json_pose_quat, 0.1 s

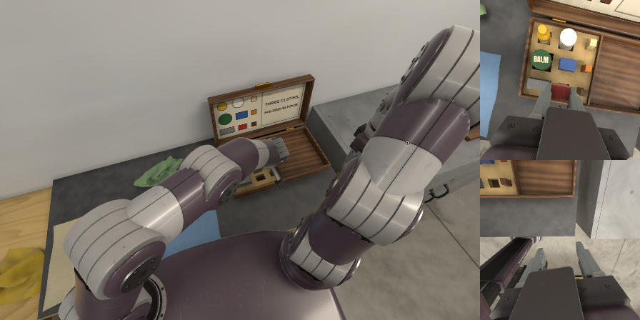R 281 -452 258, 0 -1 -100, 26 -97 1, 61. L 411 -189 124, 38 3 -93, 8 -100 0, 33. Base. Head -14 57. Camera 9 -21 836, 52 -13 -84, -25 -97 0
{"right": {"position": [0.281, -0.452, 0.258], "rotation": [0.004, 0.992, 0.129, 0.001], "gripper": 0.061}, "left": {"position": [0.411, -0.189, 0.124], "rotation": [0.008, -0.980, -0.041, -0.193], "gripper": 0.033}, "base": [0.000, 0.000, 0.000], "head": [-0.250, 1.000]}

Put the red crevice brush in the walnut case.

{"right": {"position": [0.281, -0.451, 0.258], "rotation": [0.003, 0.992, 0.129, 0.000]}, "left": {"position": [0.405, -0.203, 0.100], "rotation": [0.003, -0.980, -0.040, -0.193], "gripper": 0.028}}
